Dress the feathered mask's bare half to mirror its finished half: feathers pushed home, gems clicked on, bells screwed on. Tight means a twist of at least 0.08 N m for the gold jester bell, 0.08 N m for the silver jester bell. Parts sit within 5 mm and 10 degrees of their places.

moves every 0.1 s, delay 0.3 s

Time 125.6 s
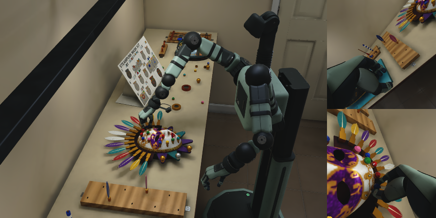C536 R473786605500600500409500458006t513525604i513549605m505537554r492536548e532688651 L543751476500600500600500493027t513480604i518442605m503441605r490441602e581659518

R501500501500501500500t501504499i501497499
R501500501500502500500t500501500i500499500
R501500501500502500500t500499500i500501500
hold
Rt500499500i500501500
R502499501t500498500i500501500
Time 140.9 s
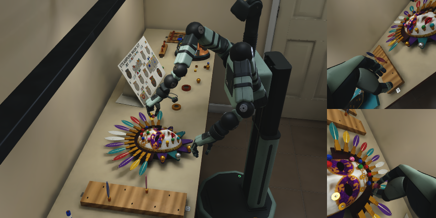C536 R482769607500600500403500474005t513526605i513551605m506537555r492535548e536680661 L536750518500600499600500493027t513480604i518442605m503441605r490441602e573659559

hold
R501506505 L501498503
R501513503
R501519502
R500521502499500500500
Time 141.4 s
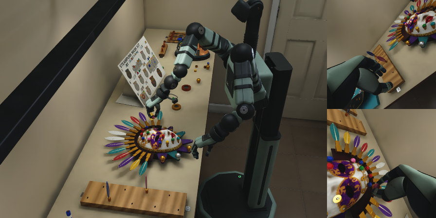C536 R482769606500600500403500474005t513526605i513551605m506537555r492535548e536680661 L536751517500600499600500493027t513480604i518442605m503441605r490441602e574659559

R500519503
R501513503
R502506502
hold
R501500501
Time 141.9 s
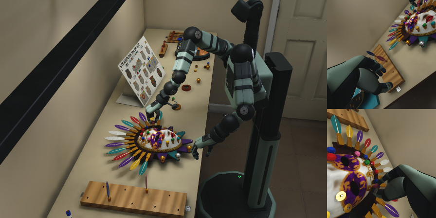C536 R482779607500600500403500474005t513526605i513551605m506537555r492535548e532685660 L536751516500600500600500493027t513480604i518442605m503441605r490441602e573659559

hold
hold
hold
R501500501
R500501499
R500502499
